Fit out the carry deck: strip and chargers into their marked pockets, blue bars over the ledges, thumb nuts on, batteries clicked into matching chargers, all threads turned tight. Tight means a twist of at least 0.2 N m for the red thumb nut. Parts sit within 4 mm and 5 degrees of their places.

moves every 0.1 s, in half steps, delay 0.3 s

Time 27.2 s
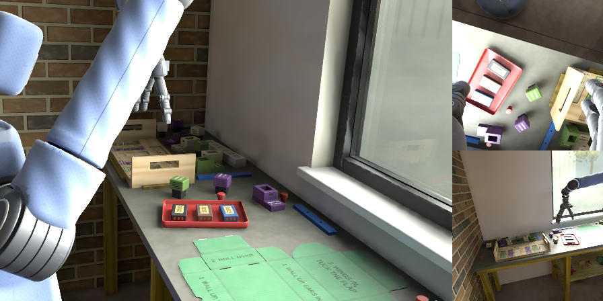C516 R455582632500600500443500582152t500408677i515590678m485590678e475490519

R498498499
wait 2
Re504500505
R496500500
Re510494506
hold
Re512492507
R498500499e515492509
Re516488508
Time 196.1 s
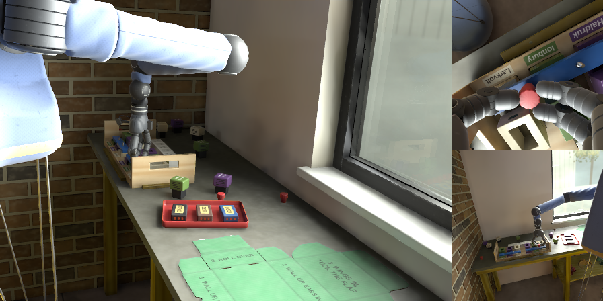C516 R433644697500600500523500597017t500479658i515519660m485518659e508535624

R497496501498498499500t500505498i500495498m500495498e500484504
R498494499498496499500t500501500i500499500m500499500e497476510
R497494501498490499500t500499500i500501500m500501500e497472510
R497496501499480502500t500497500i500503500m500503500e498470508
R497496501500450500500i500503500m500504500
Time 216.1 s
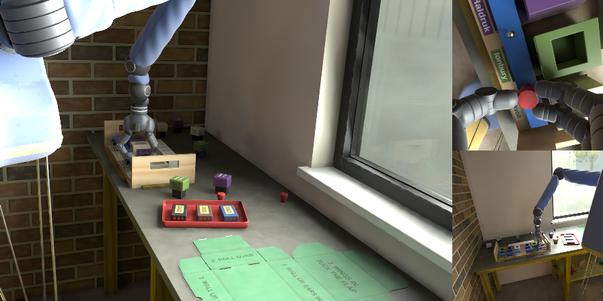C516 R433644697500600500600500496017t500478658i515517660m485517660e483477642

R497498501500600500500e533542485
R497498501499600502500
R497498501500598500500
R497498501502598501500e528546484
R497498501502600501500
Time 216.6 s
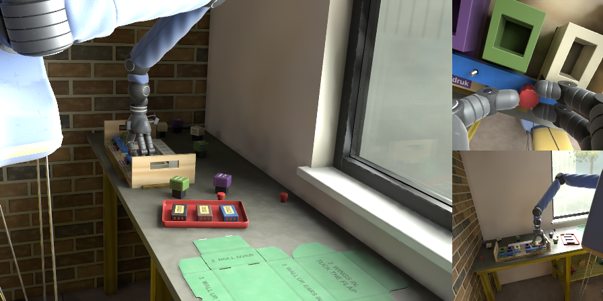C516 R433644698501600500554500416016t500479658i515518660m485517660e492488638

R497498501502598501500
R497498501501598498500e524542484
R497498501501600498500
R497498501501598498500e521542485
R499498502501598498500
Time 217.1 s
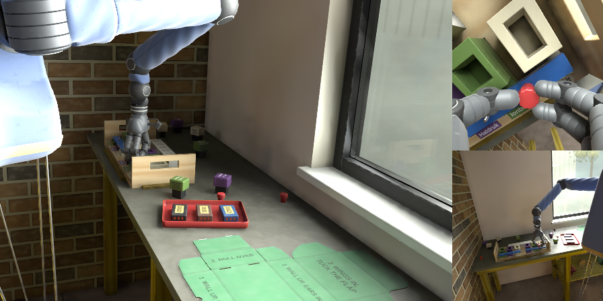C516 R433644698500600499472499404016t500479658i515518660m485517660e499500634

R498498499501598498500
R498500499501592498500
R498500499501586498500e504506498
R498500499501588498500
R497500501499592497500
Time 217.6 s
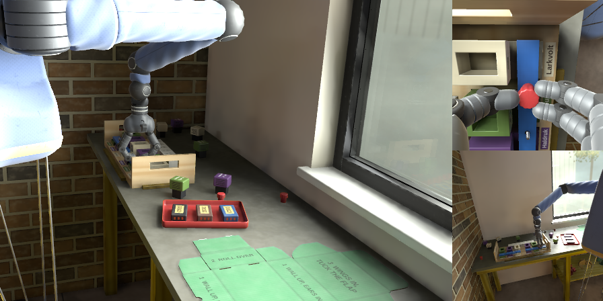C516 R433644698500600499406500467016t500479658i515518660m485517660e504512631

R498498499498594499500e508536491
R498500499498594499500
R498500499499594497500e503530495
R498500499499596497500
R498500499498596499500
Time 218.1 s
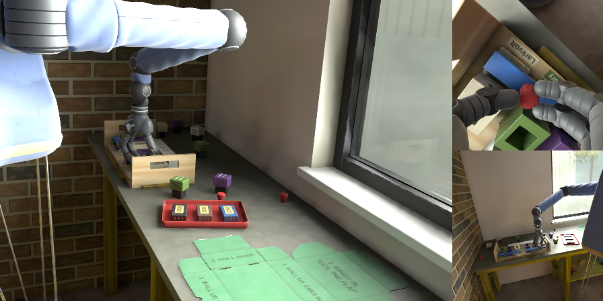C516 R433644697499600500419499558016t500479658i515517661m485518660e506518628

R498500499497596498500e499530497
R500500500497594498500t500516491m500483490
R501498498498564499500
R501498498498526499500
R503498499
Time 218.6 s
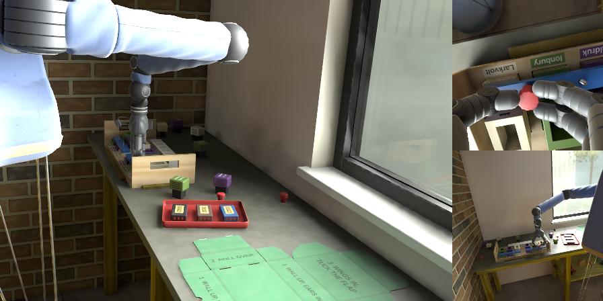C516 R432644697499600501495499600015t500479658i515515660m485519661e507527626

hold
Rt500514493i500491494m500485492
Rt500506498i500496498m500493497
Rt500499500i500501500m500500501
Rt500498500i500502500m500502500
Rt500497500i500504500m500503500
Rt500497500i500505500m500504500
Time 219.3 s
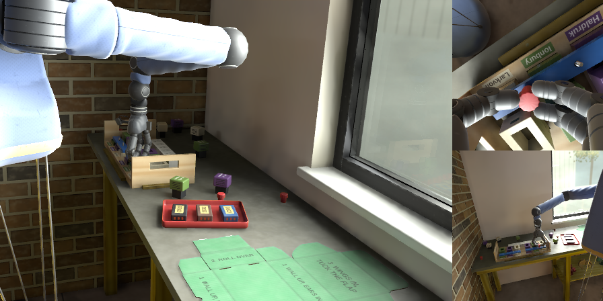C516 R432644697499600501523500597015t500479658i515514660m485519660e508530625

Rt500494500i500511500m500506500
Ri500511499m500504499
Rt500499500i500508500
Ri500502500
hold
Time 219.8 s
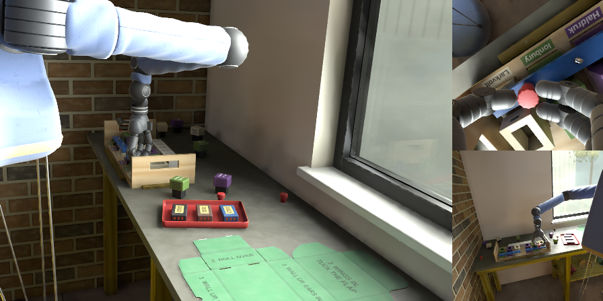C516 R433644697500600500524500597025t500474658i515520660m485523661e508530625

Ri500498500
hold
hold
R498476499t500498500i500501500m500501500e499464506
R498452499e499430509
R503426499m500501500e506424501
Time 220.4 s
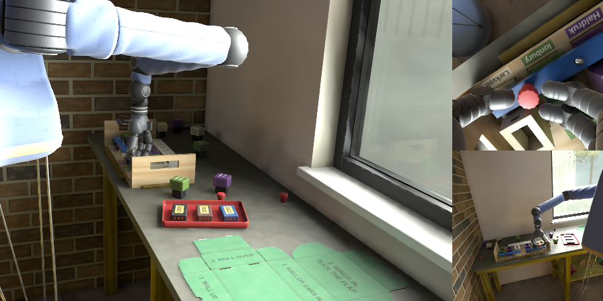C516 R433644697500600500524500597030t500473658i515526660m485526660e507530625

R513412494500498500500
R536412487500494500500
R560426482499492502500e535440453
R579458478497490501500e532418451
R589484472498486499500e529408448
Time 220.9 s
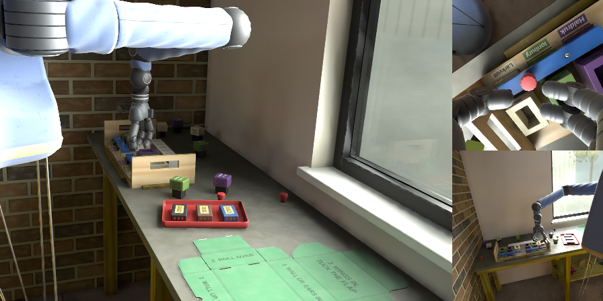C516 R435630696500600501523499597033t500471658i515527660m485527660e509514625

R593502470500486500500e532442442
R595508471500486500500e541484436
R598514470500486500500e537502438
R598514470500488500500e535500439
R596512472500488500500
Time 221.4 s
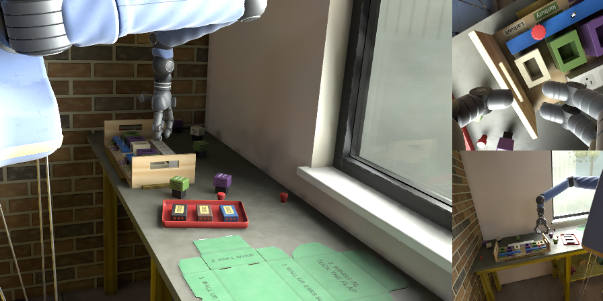C516 R454620691500600500513500599033t500471658i515527660m485527660e518494610

R596512472501486498500
R595514471499486497500
R593512470499486497500
R594512473500486500500
R595514471500488500500
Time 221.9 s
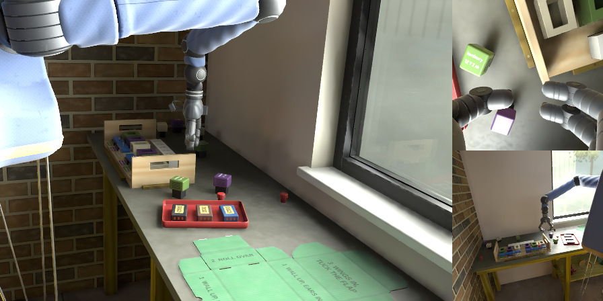C516 R485625682499600500499500600033t500471658i515527660m485527660e528494593

R596514469501488498500
R596512472501486498500
R595510471501486498500
R595512471499488497500e511502467
R595512471499488497500e508506475
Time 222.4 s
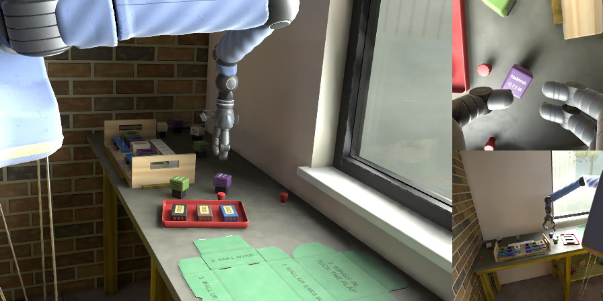C516 R512630673499600500486500599033t500471658i515527660m485527660e535497578

R596512472501486498500e508510475
R595514471501486498500e507510476
R595512471501486498500e505508484
R589516472499488497500e503514495
R580518476499490497500e505530491
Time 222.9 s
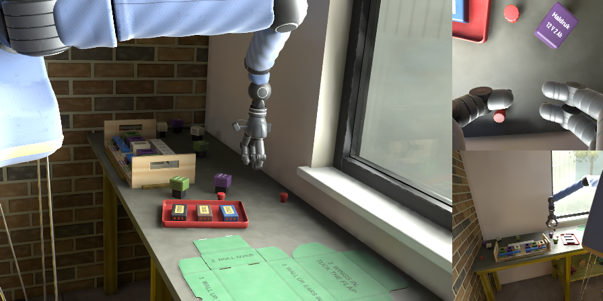C516 R540634665499600500473500596033t500471658i515527660m485527660e538498568

R557522483501492498500e506542490
R533522487501494498500e504540498
R513512494
hold
hold
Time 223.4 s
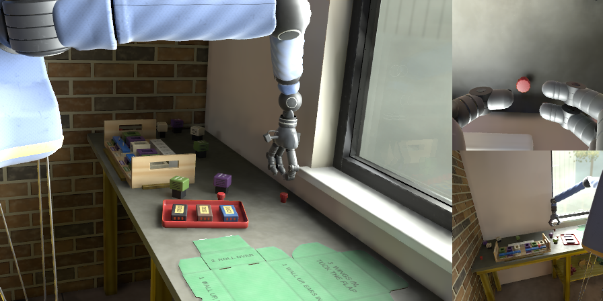C516 R563639658499600500462500593033t500471658i515527660m485527660e539503564

hold
hold
hold
R497496498
hold
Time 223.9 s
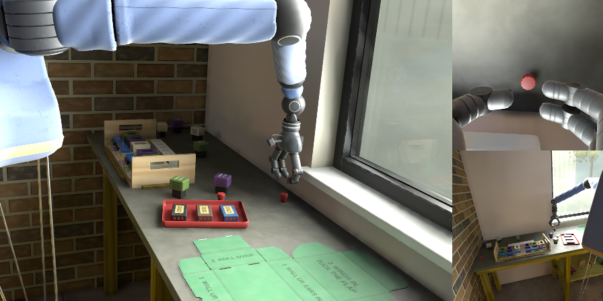C516 R565641658500600500461500592033t500471658i515527660m485527660e540505563

R496496500
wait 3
R497514498
R498532499
R498546499
R500548500
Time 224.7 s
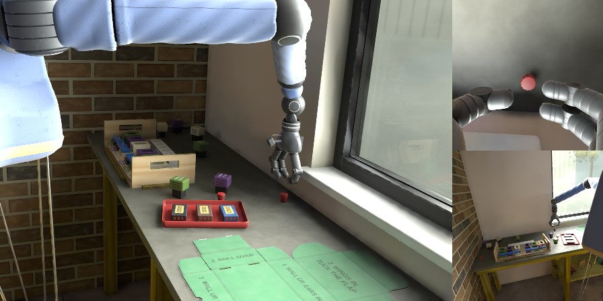C516 R565641658500600500461500592033t500471658i515527660m485527660e540505563

R498540499
R496524500
R497516498
R498512499e499512513
R497506501
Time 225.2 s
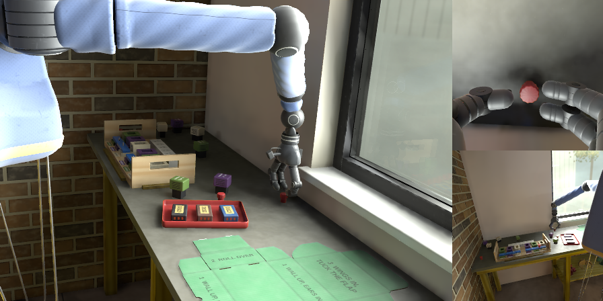C516 R565653657500600500461500592033t500471658i515527660m485527660e540512565

hold
hold
hold
hold
hold
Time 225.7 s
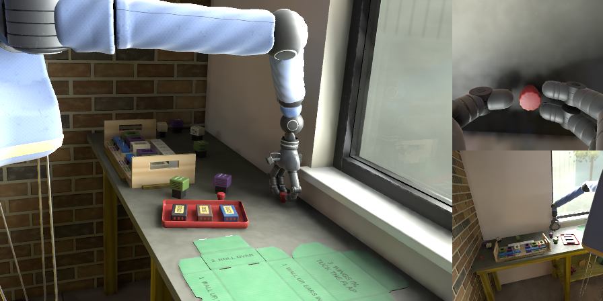C516 R565657657500600500461500592033t500471658i515527660m485527660e539514566

Rt500509500i500492500m500492500
Rt500513500i500488500m500488500
Rt500508500i500492500m500492500
Rt500502499i500498499m500498499
Rt500507494i500496496m500494495
Rt500510493i500494495m500492494
R497486501t500509495i500495497
R496464500t500510496i500492497m500490496
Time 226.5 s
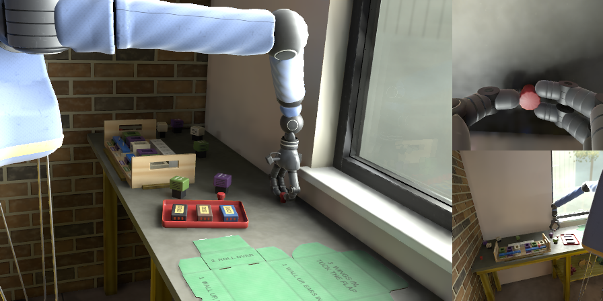C516 R565657657500600500461500592018t500479659i515519660m485520661e539514566

R489438503500496500500
R477416507500490500500
R457416514498482499500t500511495i500491496m500489495e495448509
R438426525497472501500
R425446532499466502500t500512493i500490495m500487494
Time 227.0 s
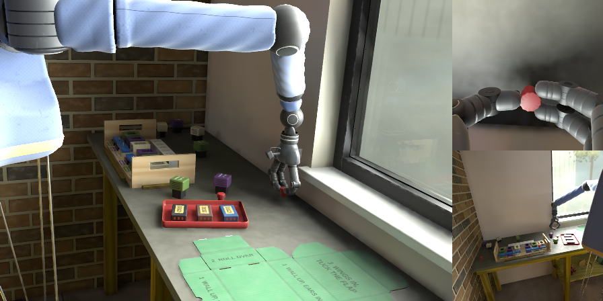C516 R564650658500600500460500592015t500481657i515518659m485520659e540510564

R421464534500464500500t500514492i500488494m500486493
R420476531500464500500t500515492i500487494m500485493
R420480531499464502500t500512494i500490495m500488495e487484541
R420482531499464502500t500510495i500492496m500490496e485482545
R419482533500464500500e485482540
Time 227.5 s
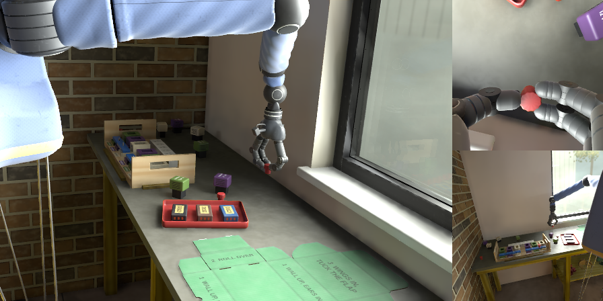C516 R548633664501600500437500578015t500481657i515518659m485519659e538498567

R420480531500464500500e484486542
R419482530499464502500e484488542
R420482531499464502500e482490545
R420482531500464500500e480488544
R420482531500464500500e479484543
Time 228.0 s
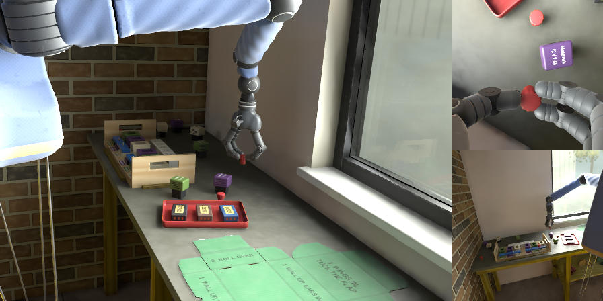C516 R527629673501600500414501552015t500481657i515518659m485519660e534491577

R420482531502464501500e478486545
R419482533500464500500
R420482531500464500500
R420482531499464502500
R420482531499464502500e470486550
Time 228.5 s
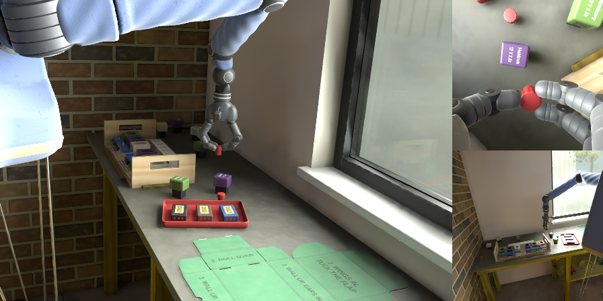C516 R507625681500600500403500522015t500481657i515518659m485519660e528486589

R420482531502464501500e468484549
R420482531502464501500e466484549
R420482531500464500500
R420482531500464500500
R420482531500466500500
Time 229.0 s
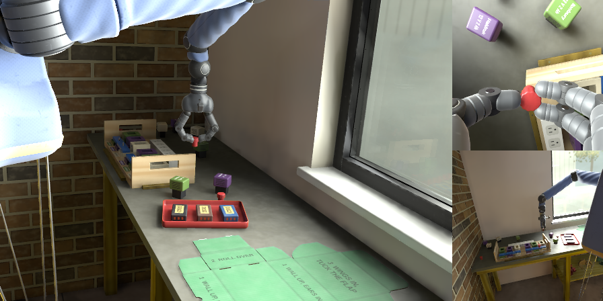C516 R484620691500600500401500484015t500481657i515518659m485519660e520481603

R420482531500466500500
R420482531502464501500e454484549
R420482531502464501500
R421482530500464500500
R420484531500464500500
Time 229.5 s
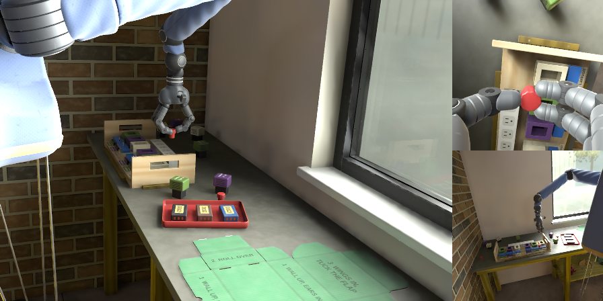C516 R464616699500600500411500455015t500481657i515518659m485519660e509477617

R419492533500464500500i500491496m500488495
R420504531500464500500m500489495e446500551
R427528528502466501500e447516552
R436560524502472501500i500492496e455540552
R452582518502480501500i500491496
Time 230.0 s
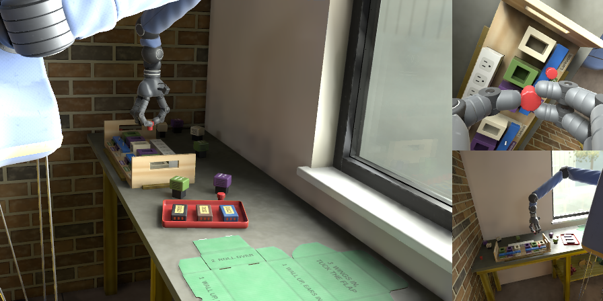C516 R441613709500600500435500424015t500481657i515518659m485519660e494473631

R472590511502488501500i500491495
R486580503500494500500t500512494i500490495m500487494
R493558500t500514493i500488494m500486493
R497532498503484499500t500515492m500485492
R497510498503460499500t500513493m500486493e486492508
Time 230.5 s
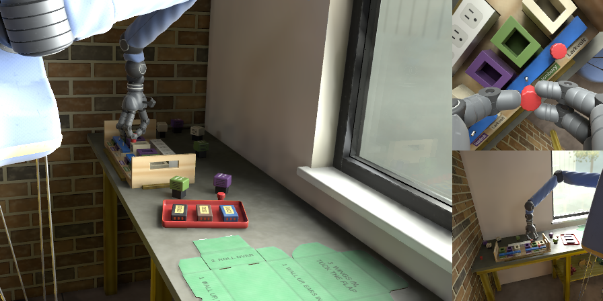C516 R426630715500600500454500411015t500481657i515518659m485519660e483483644

R497500498500434500500t500514493e475472511
R498498499500410500500t500514492i500487493m500485492
R499496502502400501500
R497498501502396501500e457456514
R497498498500396500500
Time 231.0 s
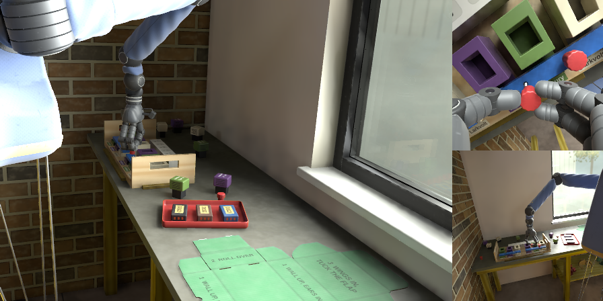C516 R425639715500600500483500401015t500481657i515518659m485519659e479485647

R497496498501396498500
R498496499502396501500
R498498499502396501500e453466511
R498498499502396501500
R497496501500394500500
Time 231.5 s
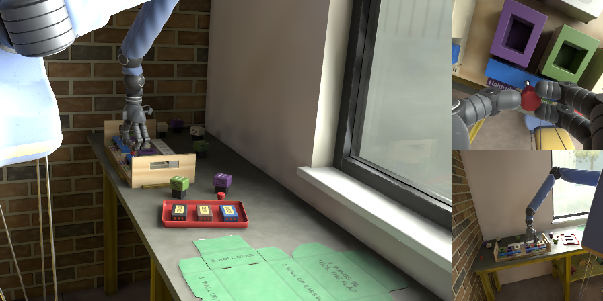C516 R425639715500600500573500432015t500481657i515518659m485519659e467473651

R497496501500404500500e466486510
R498496499500422500500e510508499
R499500497500450500500e531522495
R501500498502480501500
hold
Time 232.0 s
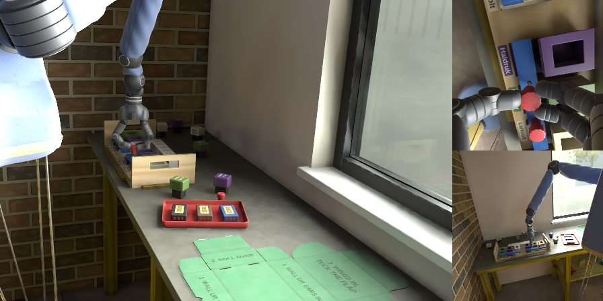C516 R425639716500600500597500523015t500481657i515518659m485519659e454464654

R497496498500500500500t500511494i500490494m500488494
Rt500509496i500492496m500489495
R496500502e502514504
R494508506498500499500e508526507
R494514506e512534507
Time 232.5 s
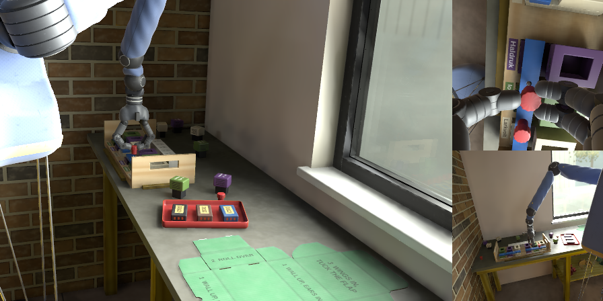C516 R426639715499600500589500545015t500481657i515518659m485519659e458466653

R496514502e516534505
R496512500501500498500e520532502
R497512498e520532502
R498510499e515528502
R498502499e506514501
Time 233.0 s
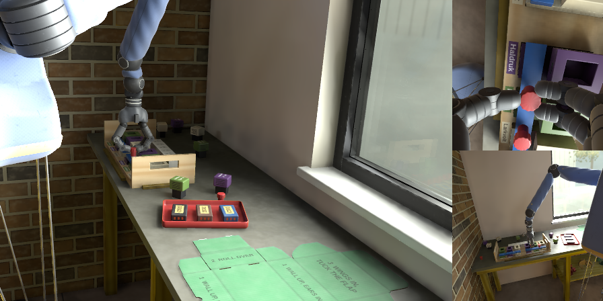C516 R425642716500600499589501545015t500481658i515518659m485519659e460471653

Rt500512494i500491495m500488494
Rt500511495i500491496
R497500501m500489495
R497500501500524500500t500513493i500489495m500487494
R497500501499564502500t500515492i500488494m500485493
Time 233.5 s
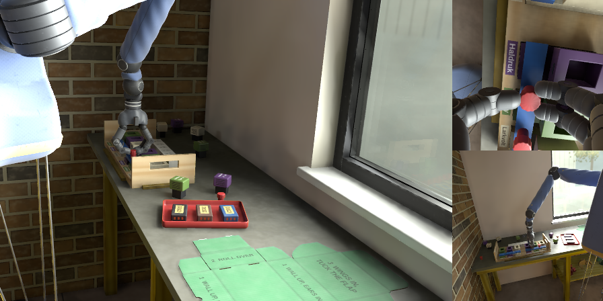C516 R425644716500600500589500545015t500481658i515517659m485519659e463475653

R498500499499592502500
R498500499500602500500
R498500499500602500500
R498500499499602502500e537550490
R498500499497604501500
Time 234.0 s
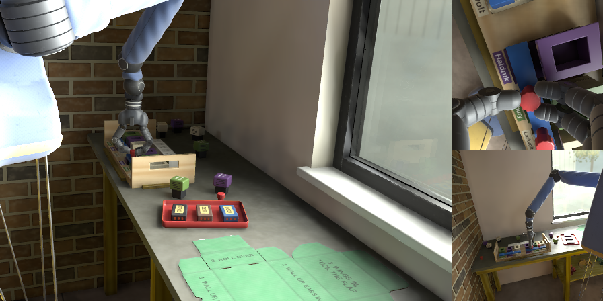C516 R425644716500600501600500495015t500481658i515517659m485519659e470480651

R498500499497604501500
R498500496499602502500
R498500496500602500500
R498500496500602500500e525554489
R498500496499604502500
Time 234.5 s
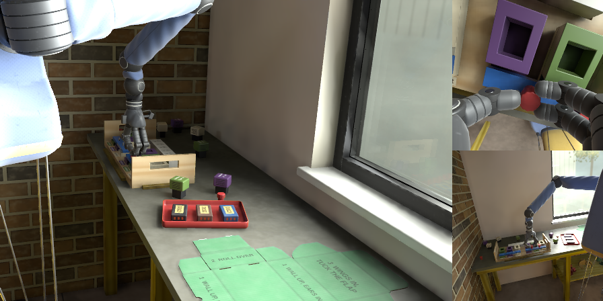C516 R425644717500600500552500415015t500481658i515517659m485519660e480493648

R496500495499604502500e524550487
R496500495500602500500
R495500497500600500500
R495500497499600502500
R495500497499600502500
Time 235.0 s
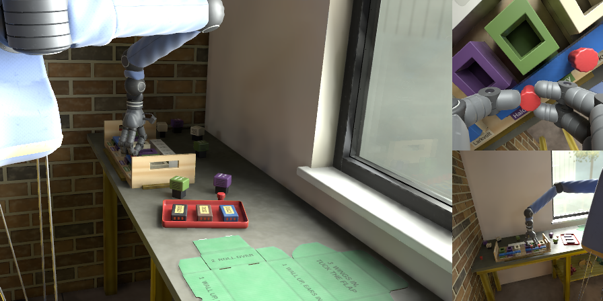C516 R426644716500600500458500409015t500481658i515517659m485519660e488506644

R495500497500598500500e510540492
R494500499500598500500
R494500499500598500500
R494500499500596500500
R494500499500596500500e504538493
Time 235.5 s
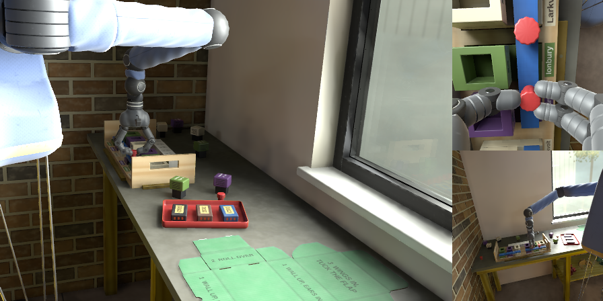C516 R426644716500600500404500471015t500481658i515517659m485519660e492518641

R496500500500598500500
R496500500500598500500
R496500500500598500500e500534496
R496500500498598499500
R496500500498596499500
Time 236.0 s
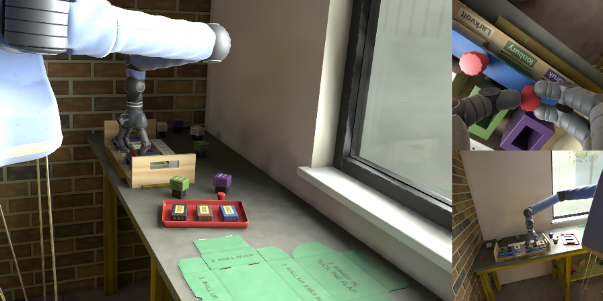C516 R425644715499600500425500567015t500481658i515517659m485519660e495528638

R497500501501596498500
R497500501501594498500
R498500499498564499500e497518498
R498500499498526499500
hold
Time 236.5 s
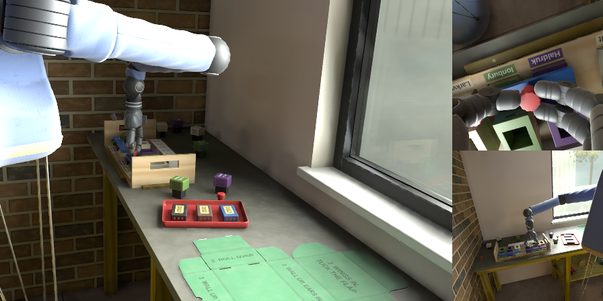C516 R425644715500600500508500600015t500481658i515517659m485519660e495537636

hold
R501496498500498500500t500513493i500490495m500488493e501488503
R502494501500496500500t500505497i500496498m500494497e502476504
R502494501500490500500t500499500i500501500m500501500e501470505
R502492501498480499500t500498500i500502500m500502500e498468508
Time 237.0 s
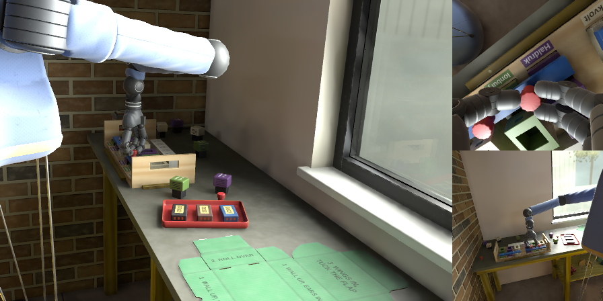C516 R424644715500600500528500596015t500481658i515517659m485519660e495540636

R502494501498450499500t500497500i500504500m500503500e494468510
R500496500500420500500t500497500i500504500m500503500
R499496502502408501500m500503500
R497496501502406501500e499466506
R497496501501404498500t500499500i500501500
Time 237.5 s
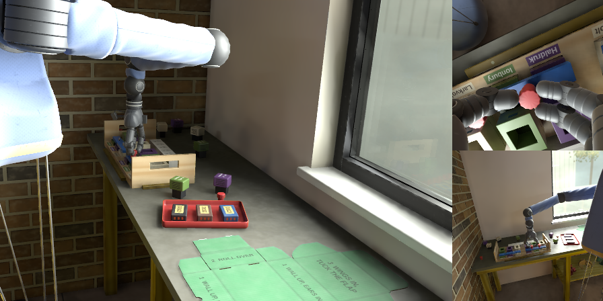C516 R425643715500600499500501600021t500477658i515520660m485521660e494532638

R497498501501402498500i500501500
R497498501500402500500
R499498502500402500500e492462514
R497498501500402500500
R496496502502402501500
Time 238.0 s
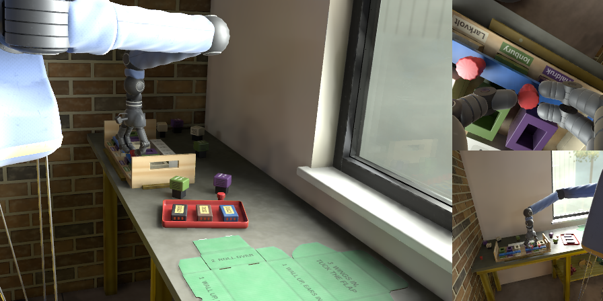C516 R425643716500600500420500560025t500475658i515523660m485524660e493523640

R496498500500402500500e489462510
R497496501500406500500
R497498501500412500500
R497498501500414500500e491482506
R496498500500410500500
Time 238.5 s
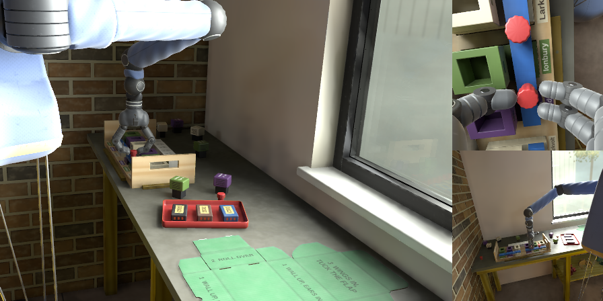C516 R425643716500600500402500480026t500475658i515523660m485524660e490511643

R496498500502404501500
R496498500502402501500e479462511
R496498500501402498500
R496496500503400499500
R497496498502398501500e472454511
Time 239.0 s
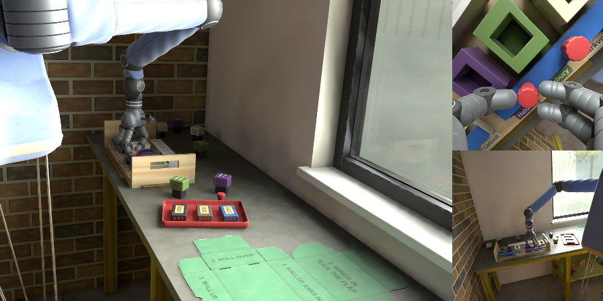C516 R425644716500600500461500408026t500475658i515523660m485524660e487503645

R498498499500398500500
R496498500500398500500
R498498499500398500500
R498498496500396500500e459456513
R499498497502396501500
